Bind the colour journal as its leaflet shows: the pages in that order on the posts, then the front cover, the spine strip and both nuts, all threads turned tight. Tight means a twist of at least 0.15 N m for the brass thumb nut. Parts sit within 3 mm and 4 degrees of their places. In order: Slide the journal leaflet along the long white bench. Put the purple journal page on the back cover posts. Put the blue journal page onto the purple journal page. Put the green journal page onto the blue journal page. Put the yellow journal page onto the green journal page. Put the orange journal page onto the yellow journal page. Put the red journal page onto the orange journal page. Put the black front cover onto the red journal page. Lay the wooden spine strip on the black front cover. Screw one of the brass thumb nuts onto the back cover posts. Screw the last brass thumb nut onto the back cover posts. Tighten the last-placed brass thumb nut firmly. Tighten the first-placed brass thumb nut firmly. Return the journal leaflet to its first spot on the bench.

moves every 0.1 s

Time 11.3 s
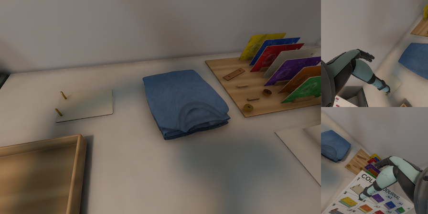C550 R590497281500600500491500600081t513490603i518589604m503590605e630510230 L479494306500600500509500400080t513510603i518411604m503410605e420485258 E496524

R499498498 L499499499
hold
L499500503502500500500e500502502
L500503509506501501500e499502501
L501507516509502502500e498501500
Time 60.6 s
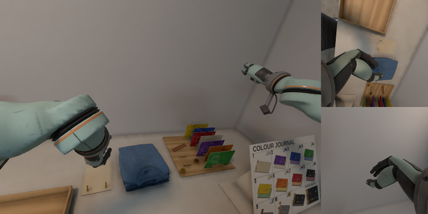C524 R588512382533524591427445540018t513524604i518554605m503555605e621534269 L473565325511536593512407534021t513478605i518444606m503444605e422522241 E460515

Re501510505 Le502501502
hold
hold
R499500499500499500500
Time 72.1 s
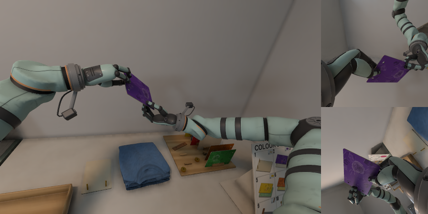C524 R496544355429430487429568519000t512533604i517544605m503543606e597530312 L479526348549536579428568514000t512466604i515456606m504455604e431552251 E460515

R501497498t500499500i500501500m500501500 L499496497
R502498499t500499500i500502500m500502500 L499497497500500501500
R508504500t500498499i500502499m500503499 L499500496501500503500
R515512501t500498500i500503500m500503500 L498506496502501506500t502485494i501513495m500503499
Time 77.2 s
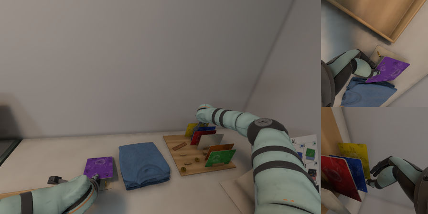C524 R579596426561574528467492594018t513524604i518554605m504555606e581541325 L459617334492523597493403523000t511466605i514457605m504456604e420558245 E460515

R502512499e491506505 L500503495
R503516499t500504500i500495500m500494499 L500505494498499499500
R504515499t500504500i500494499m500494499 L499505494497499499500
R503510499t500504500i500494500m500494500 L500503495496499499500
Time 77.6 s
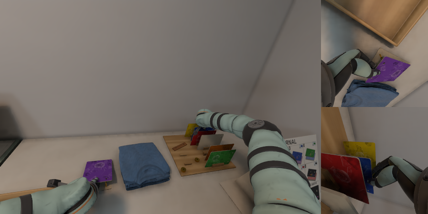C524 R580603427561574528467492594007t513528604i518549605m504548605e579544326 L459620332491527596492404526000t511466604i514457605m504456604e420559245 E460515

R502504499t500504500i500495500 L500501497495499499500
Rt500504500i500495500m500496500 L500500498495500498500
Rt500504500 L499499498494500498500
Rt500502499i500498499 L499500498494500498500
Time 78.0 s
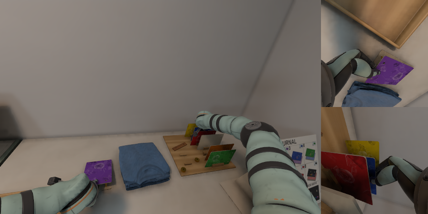C524 R581605427561574528467492594000t513531605i518544606m504544606e578545326 L459621332491535593489406534000t511466604i514457605m504456604e421558246 E460515

Rt501508497i499495498m500497498 L500501499494500498500
Rt501513494i499492496m500495497 L500501499493500498500
Rt502514494i499491496 L500501499493500498500
Ri499491496m500495497 L500501499494500498500
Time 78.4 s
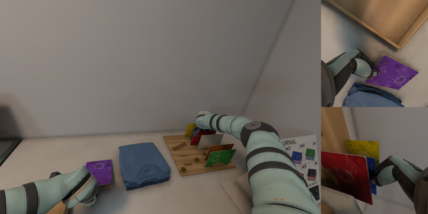C524 R581605427561574528467492594000t513533604i518543605m503543605e578545326 L459623332493544589486411543000t510466604i514457605m504456605e422558247 E460515

L500501499495500498500
Rt501513495
Rm501495498
hold
hold
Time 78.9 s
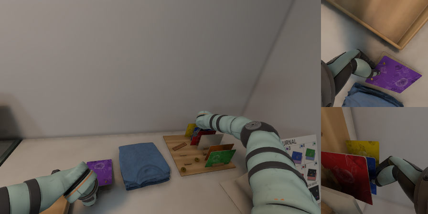C524 R581605427561574528467492594000t513533604i517543605m504543605e578545326 L459623332493548587485413547000t510467604i514457605m504456605e423558247 E460515

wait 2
R499498497
hold
R500497497
Lt503485494m500504497
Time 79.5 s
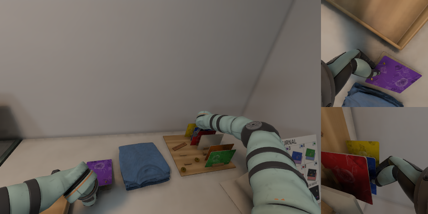C524 R581605427561574528467492594000t513533604i517543605m504543605e578545326 L459623332493548587485413547000t510467604i514457605m504456605e423558247 E460515

hold
R500497498 L500498499499500500500t502489496i502509496m500503498
R499490498 L500498499497500499500t500496499i501503499m500501500
R498480497 L500497499494500498500t500501500i500499500m500500501
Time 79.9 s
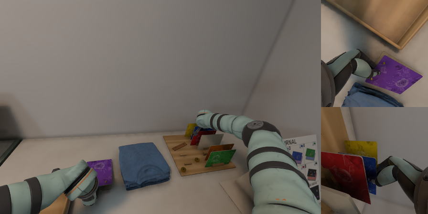C524 R581602427561574528467492594000t513533604i517543605m504543605e579544326 L459623332494551586484415549000t511467605i515456606m503455605e424558247 E460515

R495470496 L500497499492500497500i499499500m500499500
R491462495 L500496498491500497500t500502500i499499500m500498500
R489457495 L500496498491500497500t500502500i499498500
R487454494 L500497497492500497500t501505500i499492500m500494500
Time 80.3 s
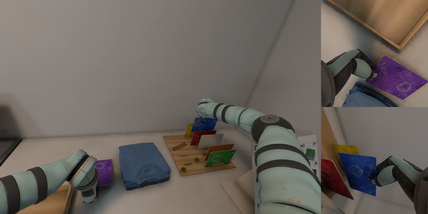C524 R577589426561574528467492594000t513533604i517543605m504542605e582538323 L459623332496561579480422559003t510469605i514454606m503453605e427558249 E460515

R485454494 L502496491494500498500t502511499i500490499m500491499
R484456493501500498500 L504493485496500498500t502509500i502489500m500492500
R479463491504498494500 L506483483497499496500t501505500i503493500m500495500
R473471488508495489500 L506470485498497493500
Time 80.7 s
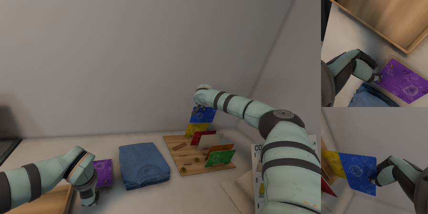C524 R570571423564571531465491593000t513533604i517543605m504542605e583532321 L461620327499567575476427564021t512478604i515444605m503444605e425555248 E460515

R467480486512493484500 L506458493498495486500i502499500
R463487484515491480500e497498501 L506451500497492479500i502500500
R462490482516489479500e496499502 L505449505496491475500t501500500
R463491481517489479500 L505448507496490473500
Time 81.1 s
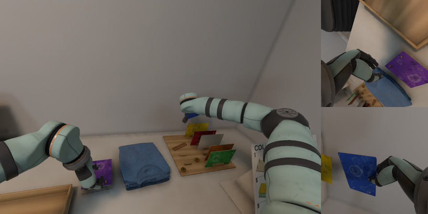C524 R553563416574538556447483583000t513533604i517543605m504542605e584531321 L464598327511569572447443563022t512478605i518443605m503444605e419550245 E460515

R465491480517489479500 L505448507496490473500
R466491479516488479500 L505448507496489473500
R468493478516488479500 L505449506496489472500
R470493478516488479500 L505449506496489472500
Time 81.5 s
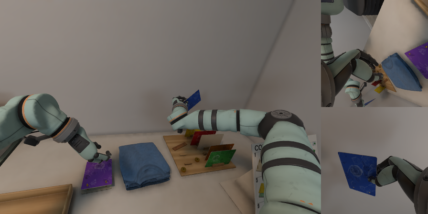C524 R538558408568499573428483567000t513533604i517543605m504543605e583533322 L467576330527565571420475554022t513478605i518443605m503444605e418549244 E460515

R471493477516488479500 L505449506497490473500
R472493476516487479500 L506449506497490473500
R474494475516487480500e497502502 L506450506496489472500
R476494475517487480500 L505450506496489472500
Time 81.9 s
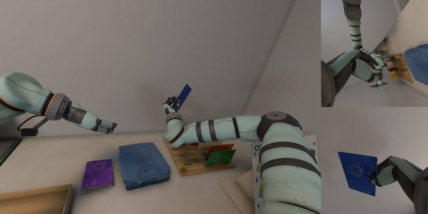C524 R526554398547463580413492548000t513533604i517543605m504543605e583534322 L470554334540556573410512541022t513478605i518443605m503444605e418550245 E460515

R477493475517487480500 L505450506497489472500
R477494474517487480500 L506450506497489472500
R478494474517487479500 L506450506496489473500
R480493473517487479500 L505453505496490474500
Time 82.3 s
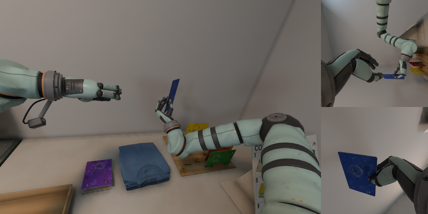C524 R515551386516433572405509530000t513533604i517543605m504543605e585535322 L473533337548542577417549525022t513478605i518443605m503444605e419552245 E460515

R481492472517487479500 L505461503498491478500
R481492472517487479500 L504471502499493483500
R482492472517488479500 L501484500
R483492472516488479500 L500494499500499497500
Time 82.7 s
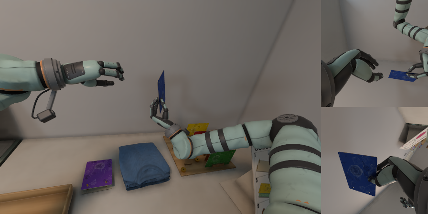C524 R505547373482417553407532517000t513533604i517543605m504543605e589533319 L474523339549535580426565518022t513478605i518443605m503444605e420553246 E460515

R483492471516488478500
R484491471516488477500
R485490470516489477500
R486490471515490478500
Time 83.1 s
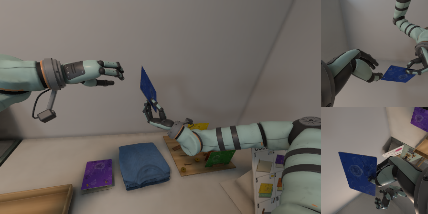C524 R497544359448419527418557512000t513533604i517543605m504542605e596531313 L474523339550534580427566517022t513478605i518443605m503444605e421553246 E460515

R489491477512491482500
R492493484509494486500
R496496492505497492500
hold
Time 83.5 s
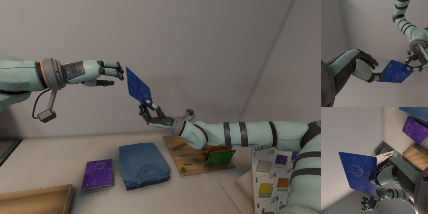C524 R494542353434426514427568513000t513533604i517543605m504542605e600530309 L474523339550534580427566517022t513478605i518443605m503444605e421553246 E460515

Rt500513496m500495497
hold
hold
hold
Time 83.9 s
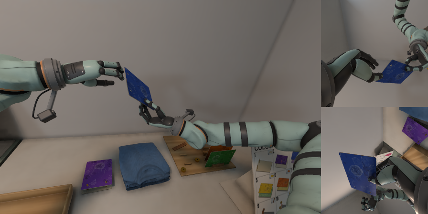C524 R494542353434426514428568513000t512533604i517543605m503542605e600530309 L474523339550534580427566517022t513478605i518443605m503444605e421553246 E460515

L500498497
R500499499
hold
hold
hold
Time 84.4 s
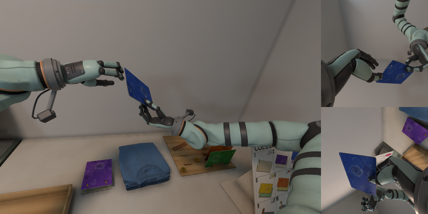C524 R494543353434426514428568513000t512533604i517543605m503542605e599530309 L474523339550534580427566517022t513478605i518443605m503444605e420553246 E460515

L505499502499498501500t500495500i500506500m500504500
L510499507498497502500
L513501511497498502500t500495500i500506500m500504500
L514504514498498502500t500495500i500506500m500504500
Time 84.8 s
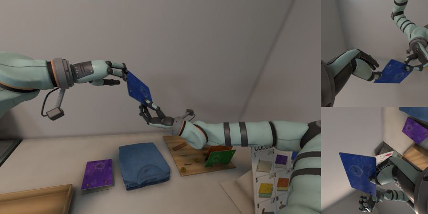C524 R494543353434426514428568513000t512533604i517543605m503542605e600530309 L476523341547537580425565514014t513474605i518448606m503447605e424551248 E460515

L511504513t500496500i500506500m500504500
L507503510t500496500i500506500m500504500
L504502505t500495500i500507499m500505500
L502500501t499495500m500505500
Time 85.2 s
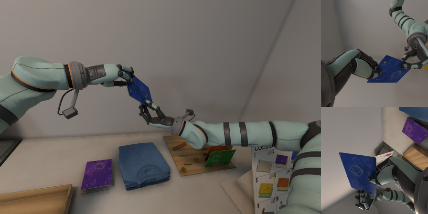C524 R494543353434426514428568513000t512533604i517543605m503542605e599530309 L480526347546539580424564512004t513470605i518454606m503451605e430549251 E460515

Lt499495500m500505500
Lt500499500i500501500m500503500
Lt501493497i499505498m500500499
Lt502488495i499508497m500502498
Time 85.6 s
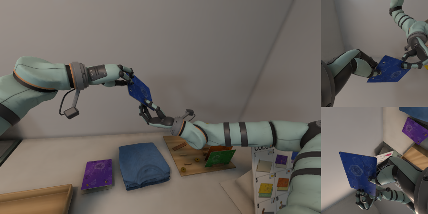C524 R494543353434426514428568513000t512533604i517543605m503542605e599530309 L481526348545539580424564512000t513468605i518456606m503455605e430549251 E460515

Lt502484493i499511495m500503497
hold
Rt500510496i500494497m501496498
R500497498t500503499i500498499m500499499 L500497497t501486495
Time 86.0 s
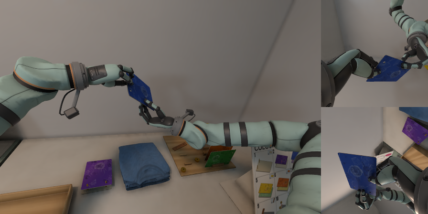C524 R494543353434426514428568513000t512533604i517543605m503543605e599530309 L481526348545539580424564512000t513466604i520457605m503455604e430549251 E460515

Rt500499500i500501500m500501500
R501497498t500498500i500501500 L500497497
R503499498t500498500i500502500m500501500 L500497498
R508506497t500498500i500502500m500502500 L499499497500500502500
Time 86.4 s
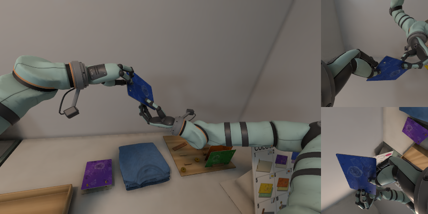C524 R495543353434426514428568513001t512531604i517545605m503545606e600530309 L481525348545539580424564512000t513466604i520458605m503455604e430548251 E460515

R515513495t500495500i500507500m500508500 L499503496501501504500
R521519494498501502500t501493500i500509500m500511499 L497509496502502508500
R526523495496503505500t501495500m501511499 L496516495503502512500
R527520498493507510500i500505500m501505499 L495521494505502516500
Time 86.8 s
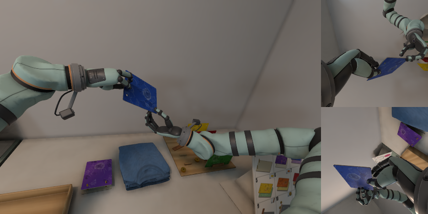C524 R504551352437425518426566513016t512525604i517553605m503555605e603531306 L480530347542542580417554516000t513467605i520458605m503456604e429548250 E460515

R527516502489510515500t500499500m500501500 L493525493505503518500t502484494i497510496m501503500
R527513504486513519500m500498500 L493527493505504520500
R527512504485514520500 L493528493505504521500
R527511504485514521500 L493528493505504521500t503486494i497510495m500506497
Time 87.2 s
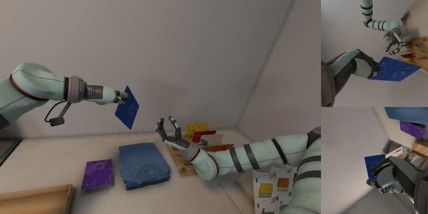C524 R516558355462418543414548516018t513524604i517555605m503555605e602532307 L476543345533546582406526523000t512466604i519458605m504454606e425548249 E460515

R527511505485514521500 L494529492506504521500
R526511505485514521500 L493529492506504521500
R526510505485514521500 L493529493505504521500
R526509506485514521500 L493529493505503521500
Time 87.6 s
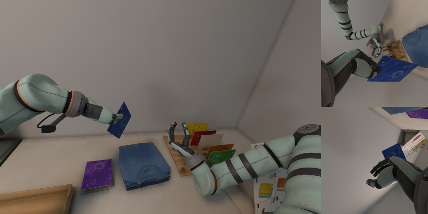C524 R530564359498425566407525526018t512524604i517555605m503555605e599534311 L473556343523548584405494530000t512466604i516457605m503455605e421548247 E460515

R526508506485514522500 L493529493506503521500
R527508506484514522500 L493529493505504521500
R527508506484514521500 L494530493505504521500
R527508507485514521500 L493529493506504521500
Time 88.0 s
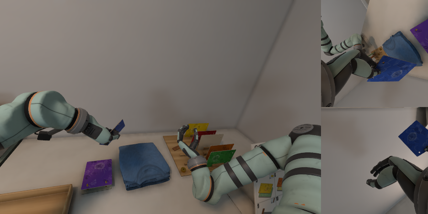C524 R543569363533448578409505542018t512524604i517555605m503555605e598535312 L470570341513547588414462533000t512466604i516457605m503456605e418548245 E460515

R526508507485515522500 L493529492505504522500
R527508507484515522500 L493529493505503521500
R528507508484514521500 L493530493506503521500
R528507508485514521500 L493530493506504521500i500510496m501503499
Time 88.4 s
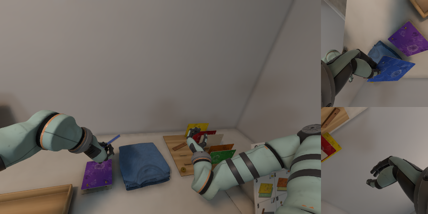C524 R556575367562481576421491561018t512524604i517555605m503555605e601533309 L466584339503541591433433532000t512466604i516457605m503456605e417547243 E460515

R528507508485514522500 L493530493505504521500
R528507509485514521500 L493530493505503521500
R528507509485514521500 L493530493505503521500
R529507509484514521500 L493530493506504521500
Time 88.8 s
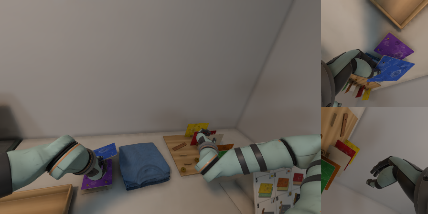C524 R569580371577520561441485579018t512524604i517555605m503555605e606530303 L463598336496534594459413530000t513466604i517457605m504455605e418546244 E460515

R529507509485513521500 L493530493506503521500
R529508508486513520500 L493532493505503520500
R528510508487512518500 L494533494504503517500
R523516507490508513500 L496527496503501511500
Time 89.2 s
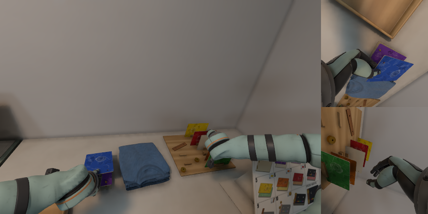C524 R580585374576550540459489591018t512524604i517555605m503555605e610529296 L460610335493526596485404525000t513466604i517457605m504455605e421549246 E460515

R517521505494505508500 L498518497502500505500
R511520502497502504500 L499508497
R506516500
R502508499
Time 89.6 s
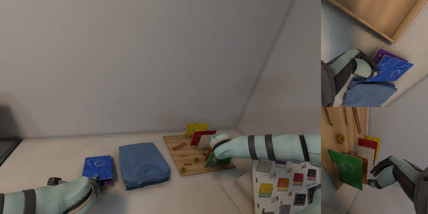C524 R587596376573561531466493594018t512524604i517555605m503555605e609529297 L459617334492523597493403522000t513466604i517457605m504455605e422552247 E460515

hold
R500498498 L500498499
hold
hold
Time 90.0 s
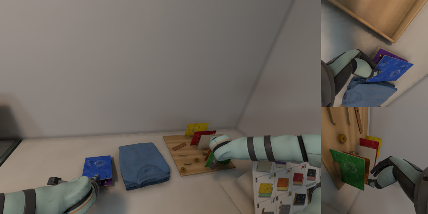C524 R587596376573561531466493594018t512524604i517555605m503555605e609529298 L459617334492523597492403522000t513466604i517457605m504455605e422552247 E460515

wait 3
L500499499
hold
L500498499
hold
hold
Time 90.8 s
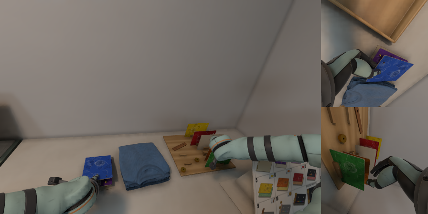C524 R587596376573561531466493594018t512524604i517555605m503555605e609529298 L459617334492523597492403523000t513466604i517457605m504455605e422552247 E460515

R501505499t500504500i501496500m500496500 L499501497500501499500
R503512500 L499504496499501498500i500511495m500504498
R504516501t500504500i500496500 L499505496498501497500
R504516500t500504500i500495500m500496500 L499505496498501497500
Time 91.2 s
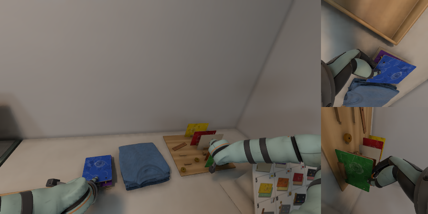C524 R589603377573561531466493594010t513528604i518551605m503551605e607529300 L459620333494525597489404525000t513467604i517458605m504457605e421554246 E460515

R503510500t500504500i500495500m500496500 L499504496497501497500
R501505499t500504500i500495500m500496500 L499503497496500497500
Rt500504500i500495500m500496500 L499500498495500498500
Rt500504500i500495500m500496500 L500500498494500498500
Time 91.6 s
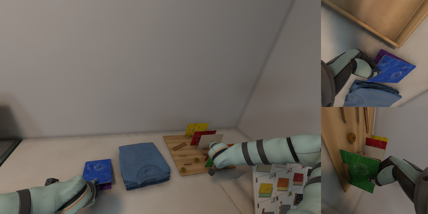C524 R589605377573561531466493594001t513532604i518546606m503546605e606530302 L459621332496532595486406531000t513467604i517458605m504456605e420554246 E460515

Rt500504500i500495500m500496500 L501500499494500498500
Rt500502499i500498499m500500499 L500500499494500498500
Rt501508497i499495497m500499499 L500501499493500498500
Rt501513494i499491495m500498498 L500502499493500497500
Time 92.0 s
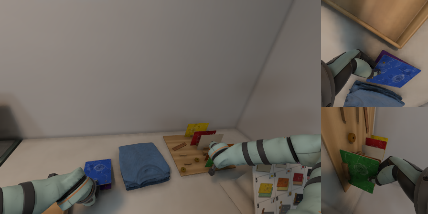C524 R589605377573561531466493594000t513533604i518544606m503545604e606530302 L459623333497541591483410540000t513467604i517458605m504455605e422554247 E460515

Rt502515494i499491495m500497498 L500501499494500498500
Ri499490496m500496499 L500501498495500498500
L500499498497500499500
hold
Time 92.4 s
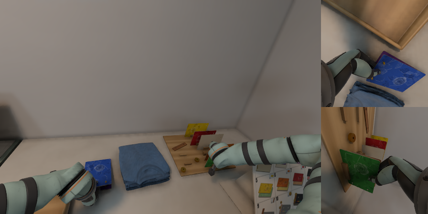C524 R589605377573561531466493594000t513534604i518544606m503545605e606530302 L459624332498547588481413546000t512466604i517457605m504455605e423554247 E460515

Rm501496498
L500499499
Lt504486495i499510496m500505497
R500497499 Lt503490497i500507497m500504498
R500490499 L500498498497500499500t501497499i500503499m500501499
R498481498 L500497499494500498500t500501500i500500499m500499500
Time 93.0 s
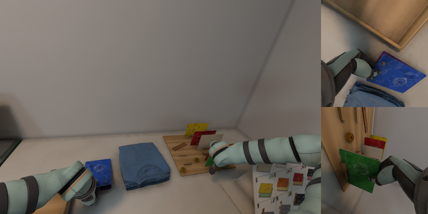C524 R589603377573561531466493594000t513534604i518544606m504544605e607530301 L459624332498550587480415548000t512467604i518457605m504454605e423554248 E460515

R495471497e507498489 L500497499493500497500t500501500i500499500m500499500
R492462496e508499487 L499497499492500497500t500502500i500498500m500498500
R489457495e507499488 L499497499491500497500t500502500i500498500m500498500
R487455495e505500491 L501496497492500497500t500506500i500493500m500494500
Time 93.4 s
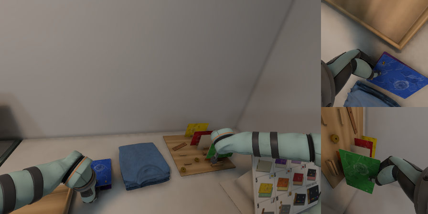C524 R585587376572562531466493594000t513534604i518544606m504545605e611529295 L459624332501560580476423559004t512470604i518454605m504452606e426555249 E460515

R486454495e503501495 L503496491494500498500t500511500i500488500m500491500
R485456495501500498500e501501499 L504494486495500498500t501508500i500490500
R484466494505497494500 L505484484497499497500
R483477494509494489500 L506472485498498494500
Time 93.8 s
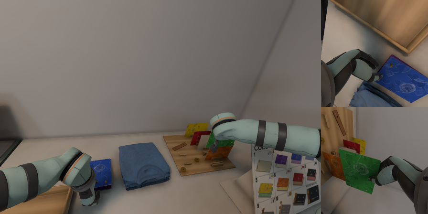C524 R578571374575555536462491592000t513534604i518544606m504545605e612529292 L461619327503565576472427563021t513478604i518444605m504444606e424552248 E460515

R482488494513492485500 L506459491497495487500
R482496494516490482500 L506451499496493480500
R481500494517489480500 L505448504496491476500
R481502494517489479500 L505448506496490474500m499500500
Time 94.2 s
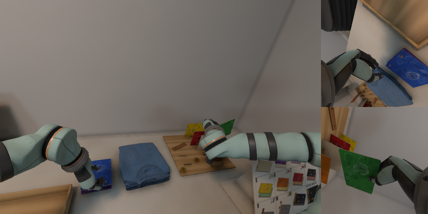C524 R572568373579528555448483583000t513534604i518544606m504545605e609528297 L464602327512566574449440562022t513478604i518444605m504443606e418547245 E460515

R481502494517488480500 L505448507496490473500
R480502495518488480500 L504448507495490473500
R479502494518489480500 L505448506495490473500
R478503494517489480500 L505448506496490473500
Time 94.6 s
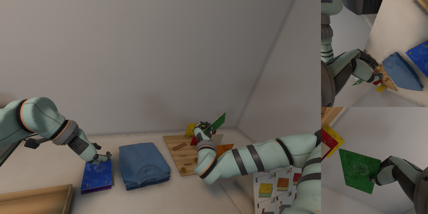C524 R561568371568483571427482565000t513534604i518544606m504545605e604531305 L467577330529563572420475554022t513478604i518444605m503443606e417547244 E460515

R477503495517489480500 L505448506496490473500
R475502495518489480500 L505449506496490473500
R472500493518489480500 L506449506496489473500
R469498493518489480500 L506449506495489472500
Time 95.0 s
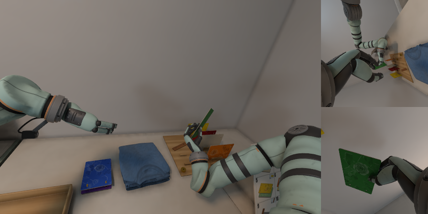C524 R551569369548450572414489550000t513534604i518544606m504545605e597537314 L469557333539555573410508542022t513478604i518444605m503443606e416547243 E460515

R467494492517489480500e484508514 L505449506496490472500
R466491491517489479500t501512495m500495497 L505449506496490473500
R465487491516489479500 L506449505496489473500
R466485491516489478500 L506452505496490474500
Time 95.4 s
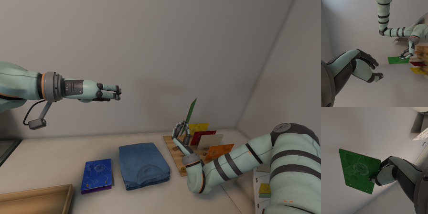C524 R535565365517422560406505534000t513534604i518544605m504544604e592538318 L472535337547543577415546527022t513478604i518444605m503443606e417548244 E460515

R466483491516488478500 L505460503497492479500
R467481491515488478500 L503471502498494485500
R467479491514488478500 L501484500499496491500
R467478492514488477500
